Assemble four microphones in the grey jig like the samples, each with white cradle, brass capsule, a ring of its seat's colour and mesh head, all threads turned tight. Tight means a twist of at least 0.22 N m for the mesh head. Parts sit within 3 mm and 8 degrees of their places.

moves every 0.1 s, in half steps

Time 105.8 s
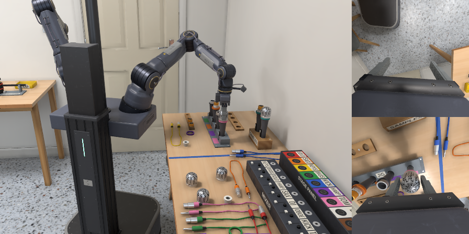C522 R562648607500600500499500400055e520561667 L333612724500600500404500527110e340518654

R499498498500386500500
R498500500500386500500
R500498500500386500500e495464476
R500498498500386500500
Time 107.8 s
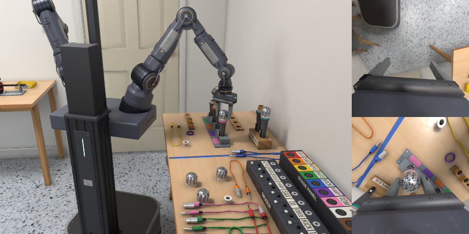C522 R562648607500600500415500553055e515530628 L333612724500600500404500527110e340519654

R499498498502382500500
R499498498500382500500
R500500498500386500500e499496479
R498500500500384500500
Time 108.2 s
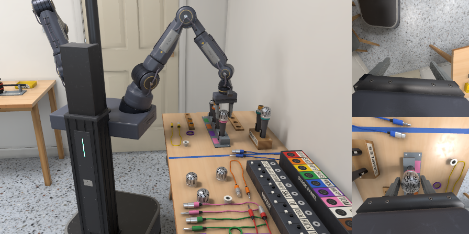C522 R562648607500600500404500472055e514529622 L333612723500600500404500527110e340519654

R498498500500390500500
R498498500500408500500
R499500498500432500500
R500500498502464500500
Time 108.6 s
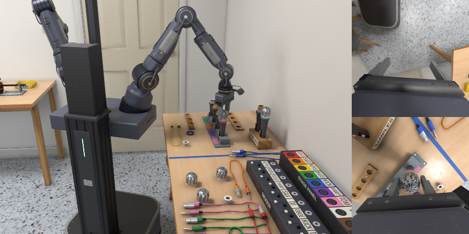C522 R562648607500600500442500419055e514528618 L333612724500600500404500527110e340519654

hold
hold
R498498500500500500478
hold
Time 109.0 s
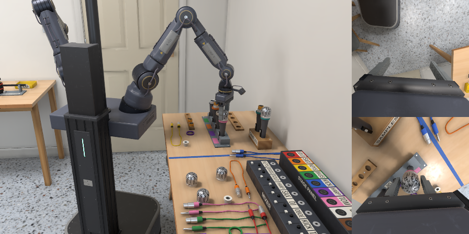C522 R562648607500600500447500415055e514528617 L333612724500600500404500527110e340519654

hold
hold
hold
hold
R498500500500536500500
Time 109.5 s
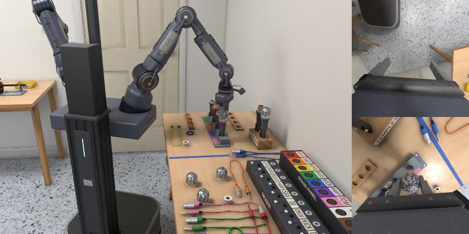C522 R562648607500600500447500415045e514528617 L333612724500600500404500527110e340519654

R498500500500574500500
R500500500500602500500e502504527
R500500500500610500500
R500500500498612500500
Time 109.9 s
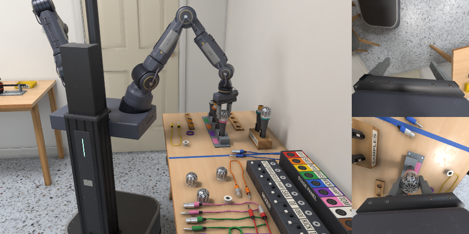C522 R562648607500600500406500465045e514529622 L333613723500600500404500527110e340519654

R500500500500616500500
R500500498500616500500
R500500500500614500500e506510536
R500500500500616500500
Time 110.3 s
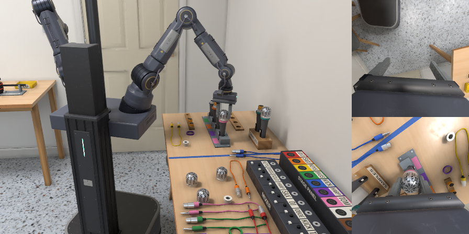C522 R562648607500600500410500545045e515530628 L333612723500600500404500527110e340519654

R498500500500618500500
R498500500500618500500
R498500500500618500500e506518545
R500500500500614500500
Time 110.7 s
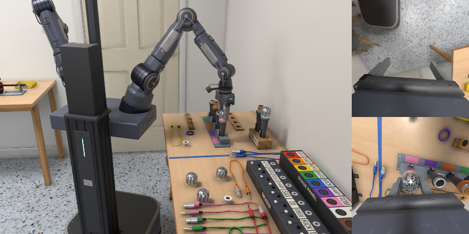C522 R562648607500600500474500597045e516533636 L333612723500600500404500527110e340519654

R500500500500614500500
R500500498500616500500
R499500498500616500500e507530549
R499500498500616500500
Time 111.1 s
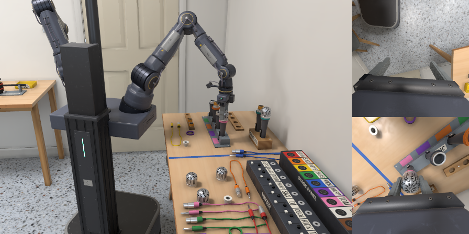C522 R562648607499600500553500585045e517538645 L333612724500600500404500527110e340519654

R498500500498618500500
R498500500498614500500
R499500498500616500500e508540545
R499500498500616500500
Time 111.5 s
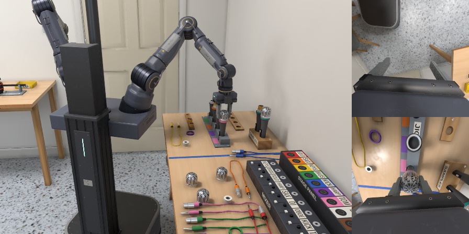C522 R562648607500600500599500516045e518545655 L333612724500600500404500527110e340519654

R500500498500616500500
R499500498498614500500
R499500498500616500500e506542534
R499500498500616500500
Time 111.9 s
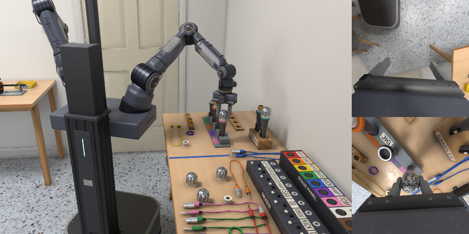C522 R562648607500600500578500438045e519553662 L333612724500600500404500527110e340519654

R499500498500614500500
R498500500498614500500e504538526
R498500500500614500500
R499500498500616500500e505538520
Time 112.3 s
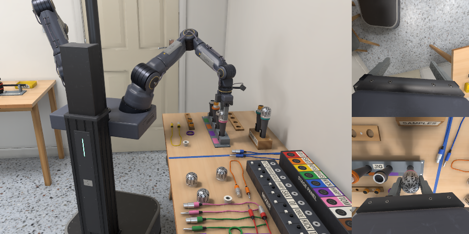C522 R562648607500600500507500400045e520561667 L333612724500600500404500527110e340518654

R499500498500614500500
R498500500500608500500
R498500500500590500500e503528511
R499500498500554500500
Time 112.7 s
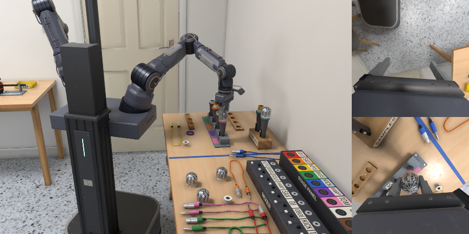C522 R562648607500600500437500422045e521567670 L333612724500600500404500527110e340519654

R500500498500522500500
hold
hold
R499500498500500500510
hold
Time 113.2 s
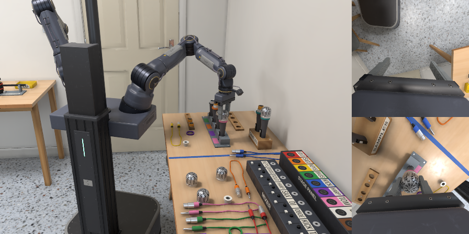C522 R562648607500600500430500429045e521568670 L333613724500600500404500527110e340519654

hold
hold
R499500498500494500500
R499500498500464500500
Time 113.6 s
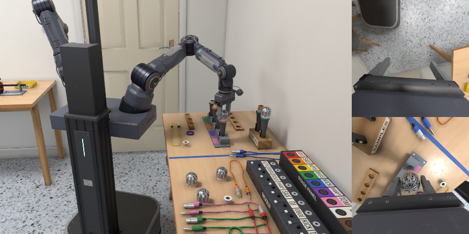C522 R562648607500600500431500428055e521568670 L333612724500600500404500527110e340519654

R500498500500428500500
R500498500502402500500e497472489
R499498498502390500500
R499500498500386500500e496470485
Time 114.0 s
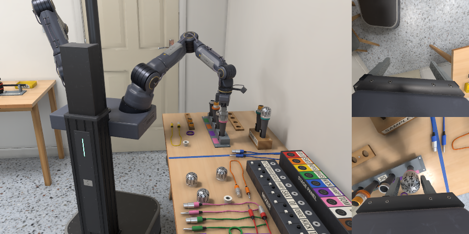C522 R562648607499600500486500401055e521563668 L333612724500600500404500527110e340519654

R500500500500384498500
R498500500500384500500e495466480
R499498498500384500500
R500498498500384500500e495466476
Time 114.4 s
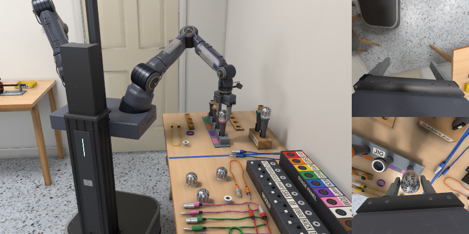C522 R562648607500600499564500423055e520555663 L333612724500600500404500527110e340519654

R500498500502384500500
R498498500502384500500e495464470
R499498498500384500500
R499498498500382500500
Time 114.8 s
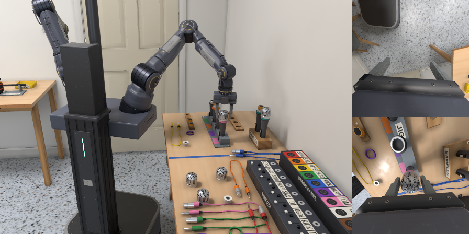C522 R562648607500600500600500497055e518548657 L333613724500600500404500527110e340519654

R499500498500386500500e495466462
R499500498500384500500
R499498498500386500500
R500498498502386500500e494468457
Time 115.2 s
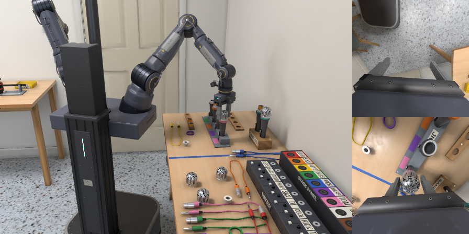C522 R562648607500600500570500572055e517540648 L333613724500600500404500527110e340519654

R500498498500386500500
R499500498500384500500
R498498500500384500500
R499498498500386500500e495480460
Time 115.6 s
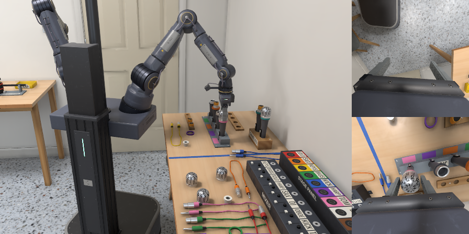C522 R562648607500600500494500600055e516534638 L333612724500600500404500527110e340519654

R498498500500384500500
R498500500500386500500
R499500498500386500500
R499498498500386500500
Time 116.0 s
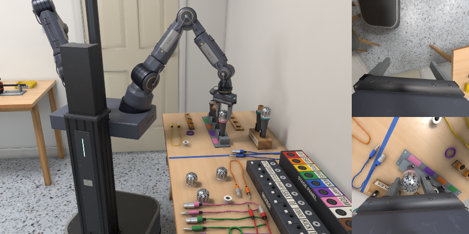C522 R562648607500600500422500563055e515531630 L333612724500600500404500527110e340519654

R500498498500384500500e497492470
R500498498500386500500
R500500500500386500500
R498498500502384500500
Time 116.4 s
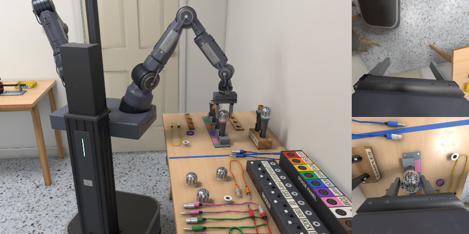C522 R562648607500600500401500483055e514529623 L333612724500600500404500527110e340519654

R498500500502388500500
R499498498500394500500
R499500498500408500500
R499498498500446500500
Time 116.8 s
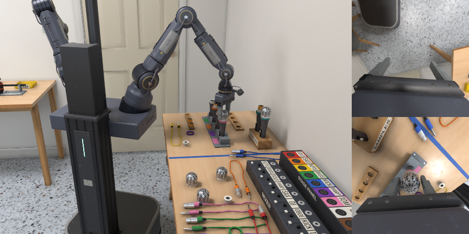C522 R562648607500600500439500421055e514529618 L333612724500600500404500527110e340519654

hold
hold
R498500500500500500478
hold
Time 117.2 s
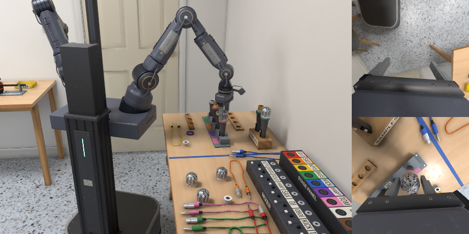C522 R562648607500600500447500415055e514528617 L333612724500600500404500527110e340519654

hold
hold
hold
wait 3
R500500500500528500500
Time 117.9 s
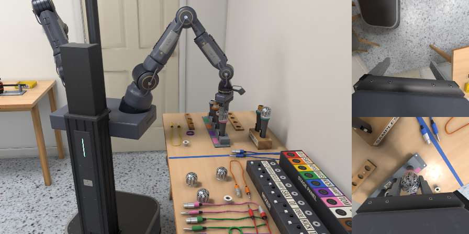C522 R562648607500600500447500415045e514528617 L333612724500600500404500527110e340519654

R500500500500560500500e502502519
R500500500500588500500
R500500500500606500500
R500500500500614498500
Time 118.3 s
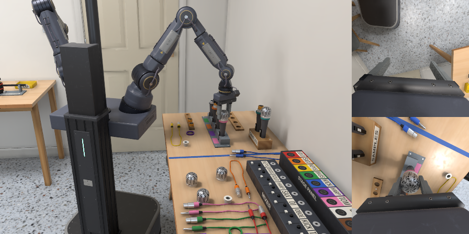C522 R562648607499600500410499457045e514529621 L333612724500600500404500527110e340519654

R498500500500618498500
R500500500500616498500e504506534
R500500498500614500500
R500500498500614500500
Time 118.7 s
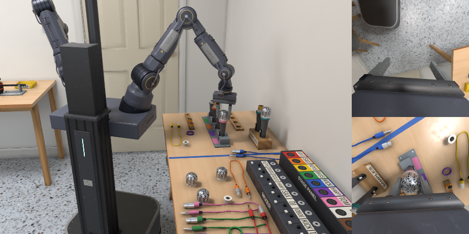C522 R562648607499600500408499540045e515530628 L333612724500600500404500527110e340518654

R500500498500614500500
R498500500498616500500e502516544
R498500500498614500500
R499500498498616500500
